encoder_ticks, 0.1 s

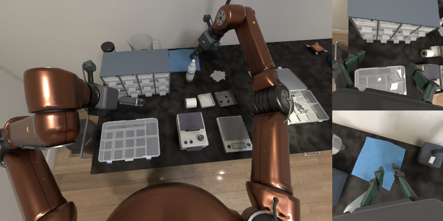R joints 105 50 -44 42 -101 86 -20, 939 -228 798, 35 23 -91, 55 -84 0, 28. L joints 92 61 -20 136 93 -111 75, 614 132 885, 41 -22 -88, -28 -95 11, 138. Torso joints 70. Camera 346 -6 1323, 43 -4 -90, -9 -100 0
3239,2621,1543,2526,894,3025,1816,28,3099,2743,1820,3597,3111,782,2905,138,70

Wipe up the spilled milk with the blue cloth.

3215,2616,1541,2538,893,3001,1821,28,3099,2743,1820,3597,3112,782,2905,138,70
